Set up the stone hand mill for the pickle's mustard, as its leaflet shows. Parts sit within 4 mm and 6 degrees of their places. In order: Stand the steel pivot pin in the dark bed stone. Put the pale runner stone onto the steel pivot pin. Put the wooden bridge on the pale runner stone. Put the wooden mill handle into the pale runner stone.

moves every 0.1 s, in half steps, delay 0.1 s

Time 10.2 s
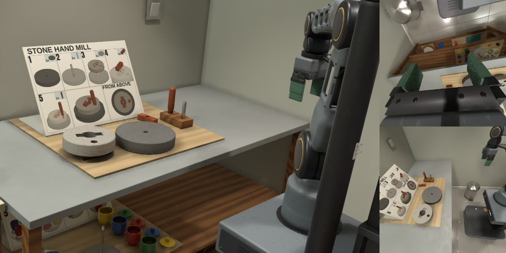C521 R589589565501600500428500431094e585527481

hold
B504500500
B515500500
B530500501
B543500501
B552500501
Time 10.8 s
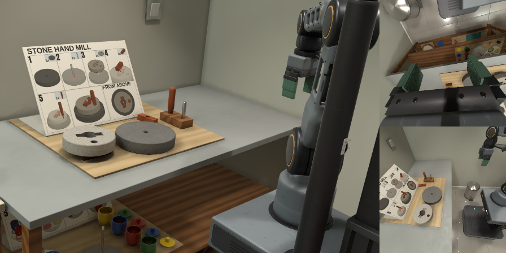C521 R581589573501600500428500431094e577527490

B558500501
B559500502
B556500502
B549500501
B538500501
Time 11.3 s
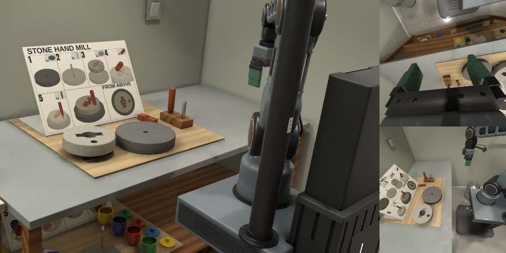C521 R560589595501600499428500430094e556527511

B525500501
hold
hold
hold
hold
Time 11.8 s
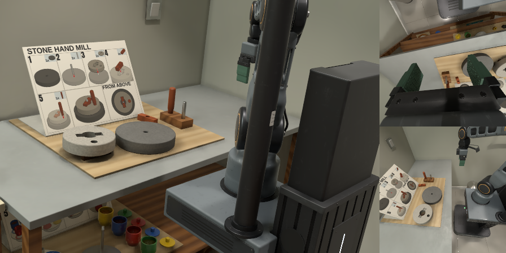C521 R556588599501600500428500430094e552527515

hold
hold
R482512522500500500460
R461524548500500500460
R446534568500500500460
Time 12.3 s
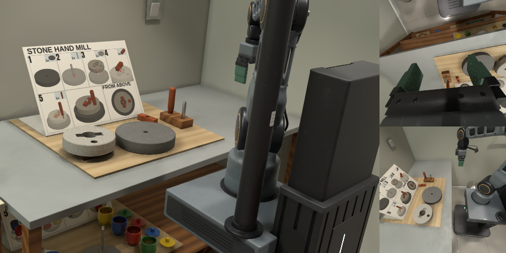C521 R552591604501600500428500430094e553526521

R441538575
R438540577500500502460
R436540580500500502460
R436540580500502502462
R436540580
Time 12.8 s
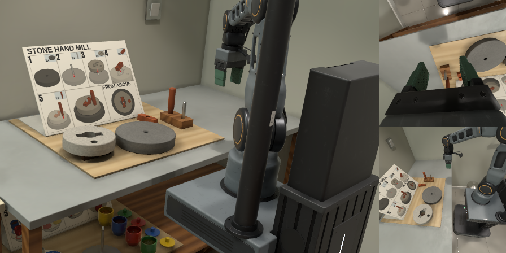C521 R535601624501600499428500431057e550526545

R436540580
R436540580
R436540580
R438542579
R436542580
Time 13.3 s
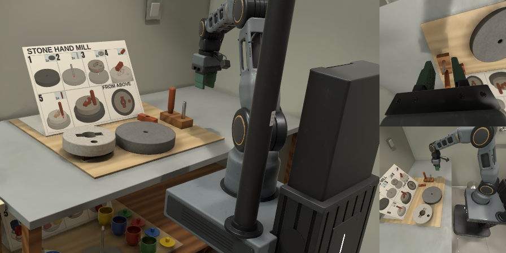C521 R519612646501600499428500431037e541536569

R438540577
R446534568
R459526553
R477514531
hold
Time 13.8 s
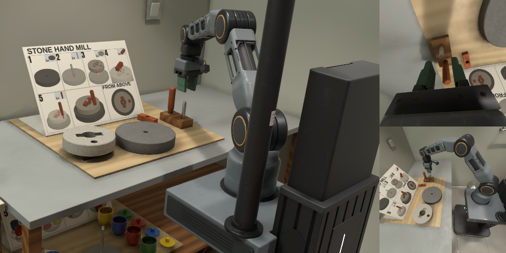C521 R506620661501600499428500431037e533549584

hold
hold
R503536504502500502500
R505568507
R503570506
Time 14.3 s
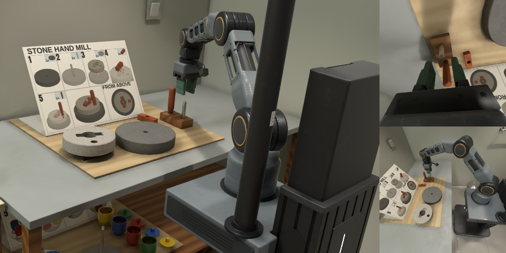C521 R507627662500600500428500431037e533551586

R500552502
R500540500
R502534500500502500486
R500522502
R500510500500500500464
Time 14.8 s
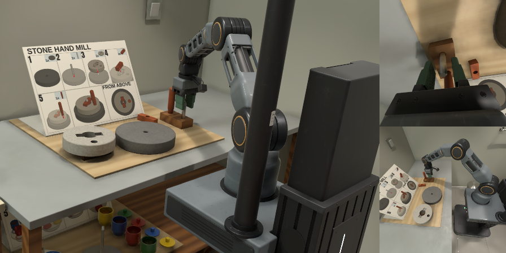C521 R507638662500600500427500431037e532554589

R500504500
R500502500
R500502500
hold
hold
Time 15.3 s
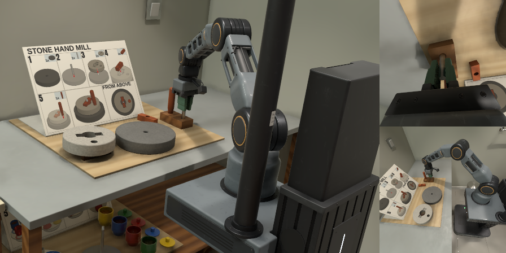C521 R507639662500600500428500431013e532554589

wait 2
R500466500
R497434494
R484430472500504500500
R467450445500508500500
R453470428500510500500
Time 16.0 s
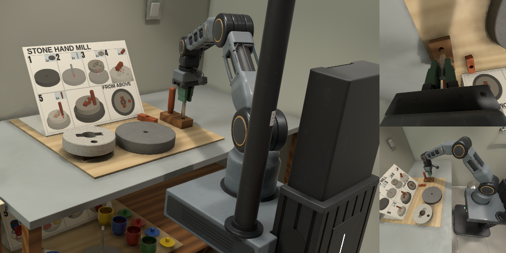C521 R505627658500600501426500433013e532547582

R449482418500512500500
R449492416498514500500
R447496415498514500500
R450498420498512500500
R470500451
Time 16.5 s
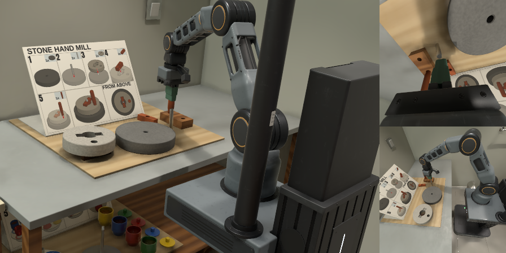C521 R491624636500600501419500442000e529538568

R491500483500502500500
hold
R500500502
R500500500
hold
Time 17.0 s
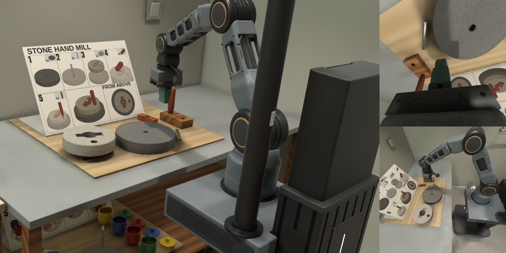C521 R488624632500600501418500443000e529538567

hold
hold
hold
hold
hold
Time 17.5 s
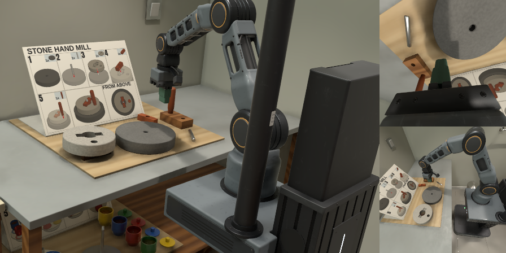C521 R488624632500600501418500443000e529538567

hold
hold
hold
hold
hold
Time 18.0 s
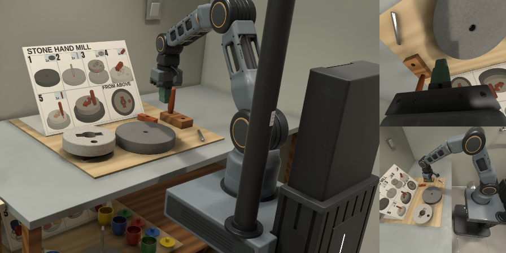C521 R488624632500600501418500443000e529538567

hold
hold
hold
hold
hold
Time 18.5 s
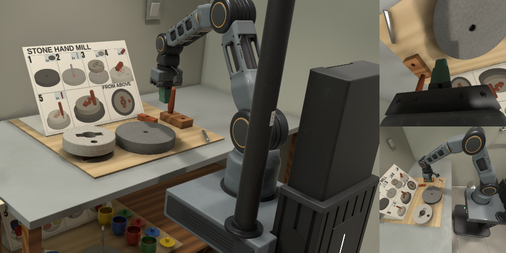C521 R488624632500600501418500443000e529538567

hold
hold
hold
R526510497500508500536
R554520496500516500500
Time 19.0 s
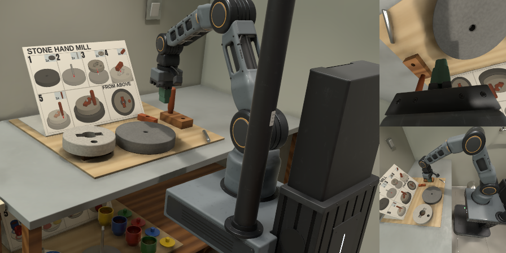C521 R489624632500600501417500444000e530537567

R577528495498522498500
R585534496498526498500
R591538495498528498500
R592536492498528498500
R592534492498526498500
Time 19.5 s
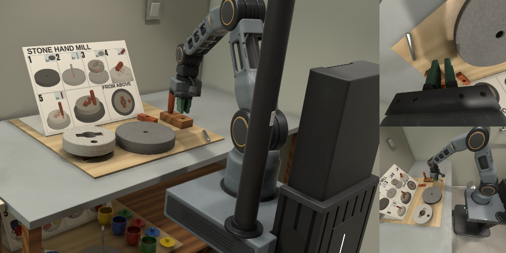C521 R510632631500600499407500464020e538535566

R588534493498526498500
R575530496498522500500
R556522495500516500500
R532512498500510498500
hold
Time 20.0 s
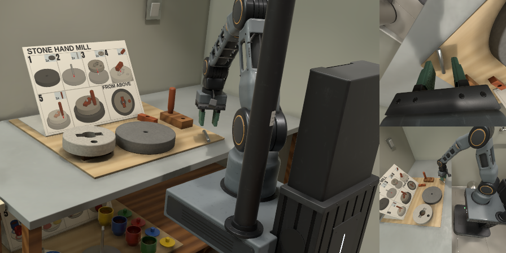C521 R530640629500600498402499482036e544535568

hold
hold
R499510496504498501500
R498522492506498501500
R499538494
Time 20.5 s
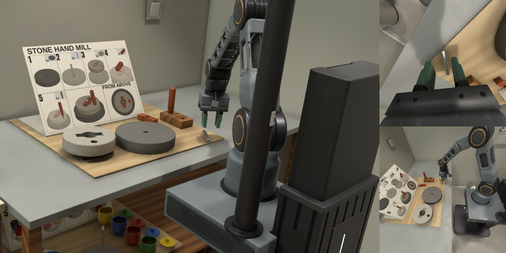C521 R530642629500600499402500483036e544535568

R500548498
R500552500
R500544500500500500486
R500528500
R500512500500500500464
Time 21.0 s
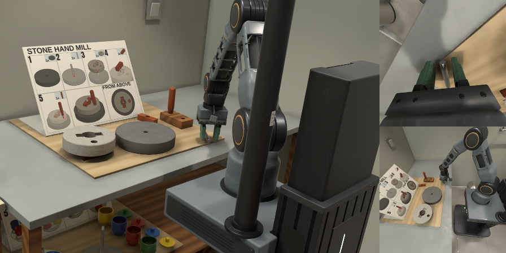C521 R530653628500600500402500482036e542539575

R500504500
R500504500
hold
hold
R500468500
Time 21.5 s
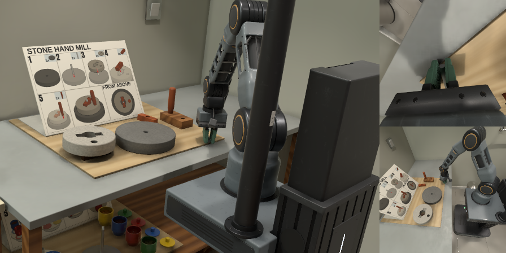C521 R530654628500600500402500482013e542539575

R498434498498502500500
R491424494485510499500
R480436490469522496500
R467446490455530497500
R460450485445536501500
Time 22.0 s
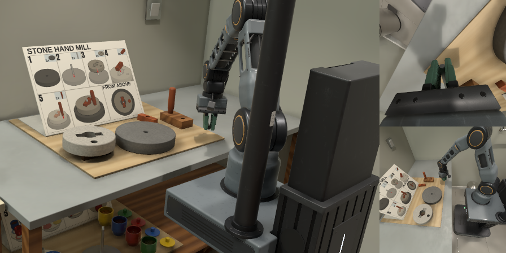C521 R527639627501599485400500494013e542537571

R454454484444538505500
R448458486443538509500
R444460484443538513500
R442464487444538515500
R440466487447538519500
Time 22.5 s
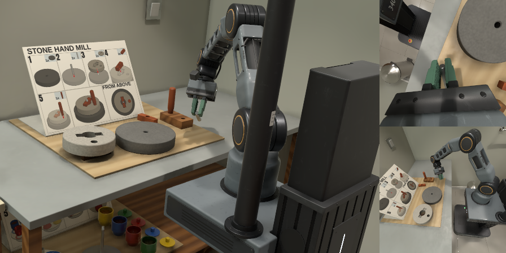C521 R514627623482579441404499528013e540545582

R437470488448538524500
R435474490448540528500
R433478493451540530500
R433480493454538533500
R434484495456538537500
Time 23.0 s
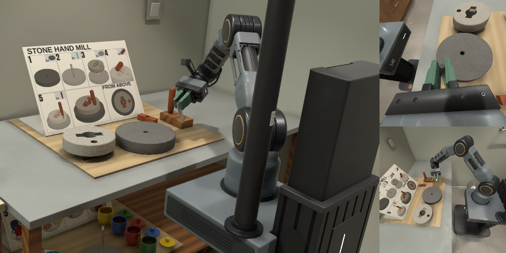C521 R497620620444538426420499560013e539553589

R436488498461538538500
R447490498466534535500
R467494498480522522500
hold
hold
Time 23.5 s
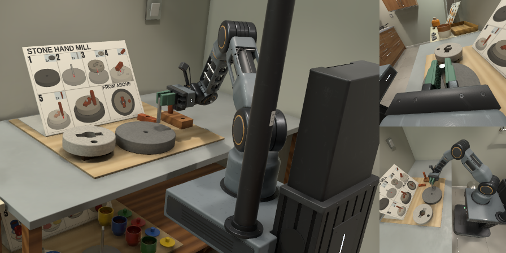C521 R484618619421500439439499579013e537556592

hold
R483508487
R466516474
R459520467
R464520470
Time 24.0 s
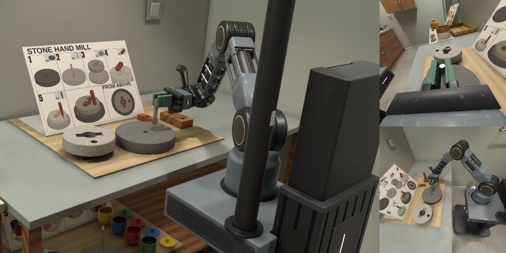C521 R479620615421500439439499579013e534557591

R478522482
R493524493
R500526500
R500530500
R500532500
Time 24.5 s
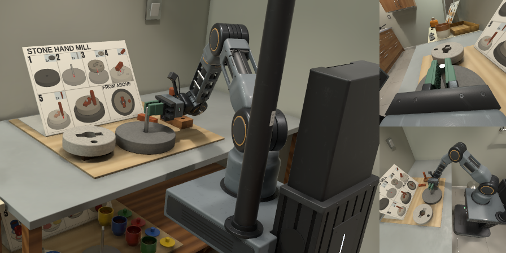C521 R475626612421500439439499579013e531560593

R500532500
R500520500
R500506500
hold
hold
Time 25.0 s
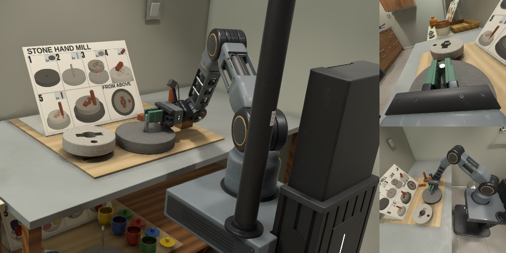C521 R475631612421500439439499579013e530563595

R500504500500500498511
hold
hold
hold
hold
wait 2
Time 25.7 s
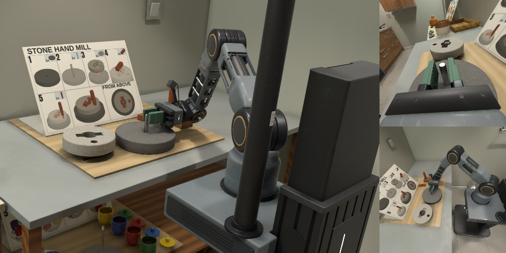C521 R475632612421500439439500579024e530563595

hold
R500472500500500500540
R498446498502498500540
R485438485512484488540
R468444470523468473540
R453460458534458467540
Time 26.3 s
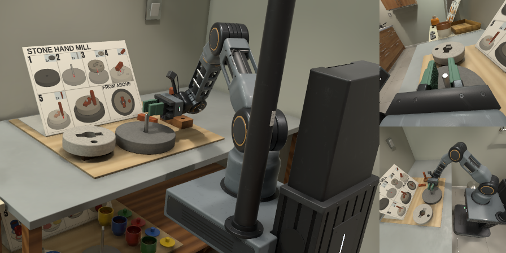C521 R473621610426509433433499574029e529554587

R446480453540456466540
R440498453545454469537
R437508451548452472500
R440516453550452476500
R441520457553454481500
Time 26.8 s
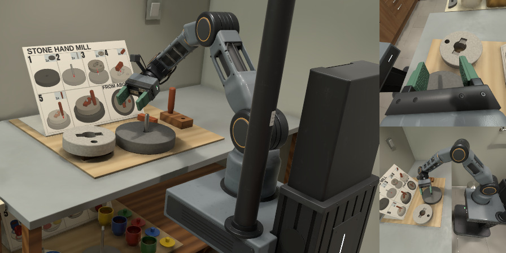C521 R458619598467555423408500539074e517550576

R439522459555454487500
R437524459555454491500
R437526461554454496500
R438526463555454499500
R436526464556452505500
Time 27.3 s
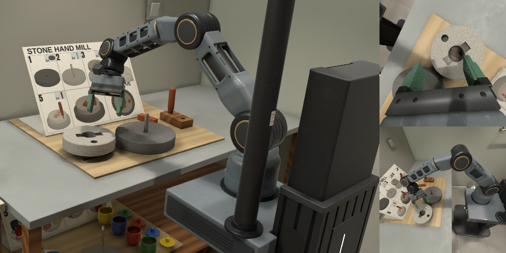C521 R441625587502589455400500496079e504551563

R434524464555454512500
R437522468550458515500
R446518472542464514500
R468510484524478510500
hold
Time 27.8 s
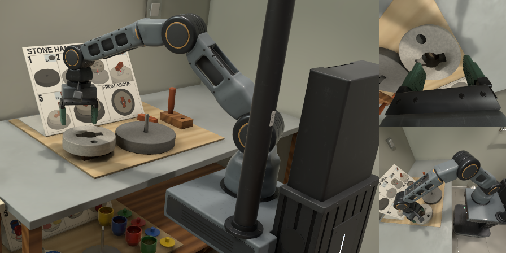C521 R425631579501600499409501458079e498550551

hold
hold
R499522504
R498544509498500502500
R497554507
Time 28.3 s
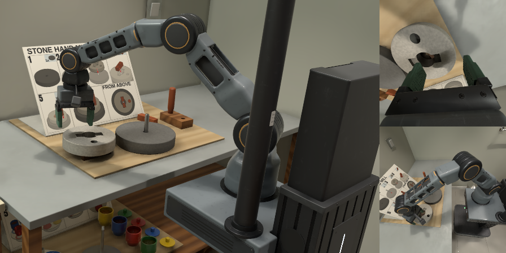C521 R425634579500600500410500457079e497552552

R500550502
R502546500
R500542502500500500496
R500526502
R500512500500500500460
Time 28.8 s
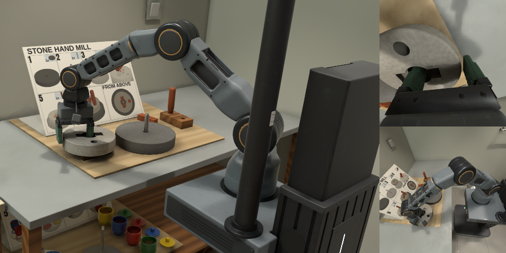C521 R424646580500600500410499457079e494556553

R500504498500500500460
R500502500500500500460
R502502502500500500460
R502502502500500500460
R502502502500500500460
R502502502500500500460
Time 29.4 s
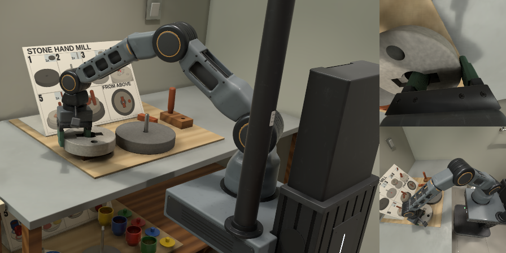C521 R424647580500600500410499457065e494556553

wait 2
R502472502
R507444503500496500500
R520420508502478500500
R539416513504458497500
R552430518503446495500
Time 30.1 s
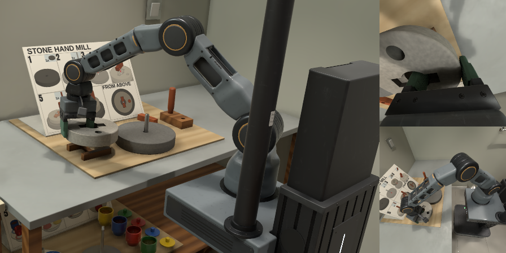C521 R428636581497600498418497443065e500549552

R560440523503444495500
R563446522506444497500
R564448524506444497500
R566452524506444497500
R568458525506442497500
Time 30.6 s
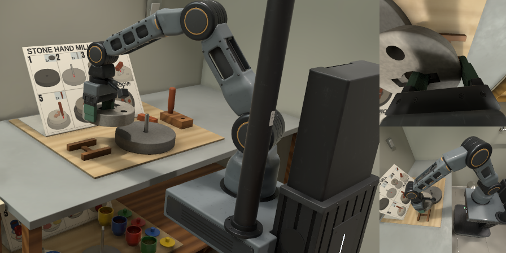C521 R445625587498600497459497409065e513539552

R572466525506442497500
R574472526506444499500
R572478527508444498500
R573482529508444498500
R572488527508442498500
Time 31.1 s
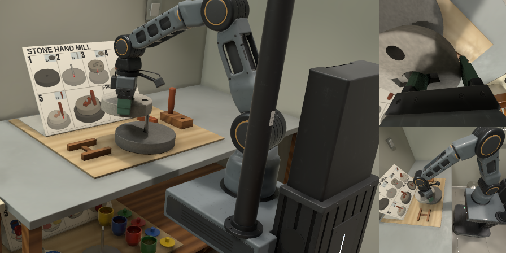C521 R464621594500600497514497401065e525533551

R575492528506442501500
R572496527507444503500
R570498527507446503500
R566498524506448501500
R557498521507454503500
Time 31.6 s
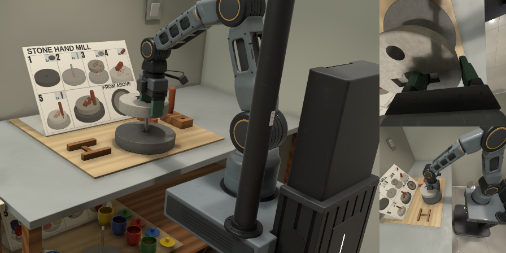C521 R483623601502600497563497422065e534530550

R533496514507474503500
R511490506
hold
hold
hold
hold
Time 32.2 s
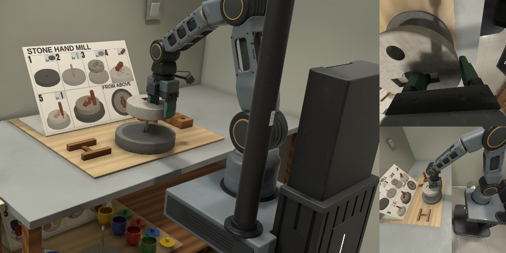C521 R487624602503600498571497430065e535529550

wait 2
R500514500
R498538500
R498554500
R496550503
R500542500
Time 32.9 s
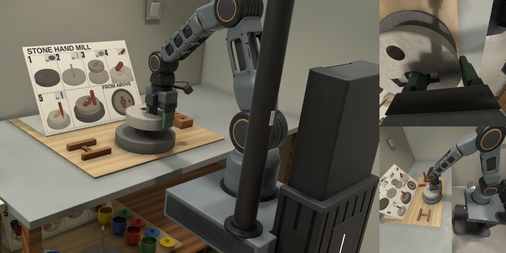C521 R487636603503600498571497430065e530532555

R500534500
R500524500
R500514500
R502508498
hold
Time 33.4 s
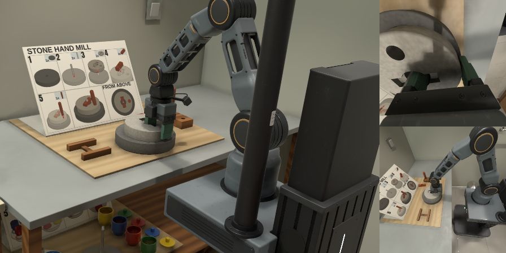C521 R487642603501600500571499430065e528534558

hold
R502508498500500502510
R502508498500500502506
hold
hold
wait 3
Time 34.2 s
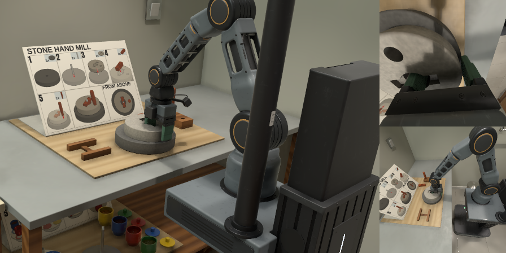C521 R487643603500600500571500430071e527534558

hold
R500496500
R500480500
R500464500
R500454500
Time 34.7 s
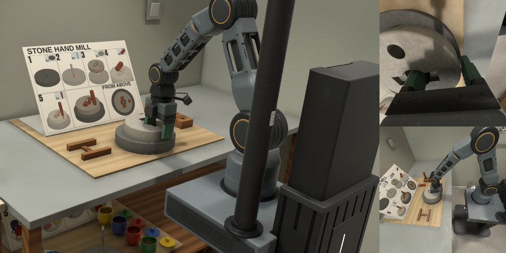C521 R487639603500600500571500430071e529533556

R504450497
R521460480
R541476459
R557490446
R560500443
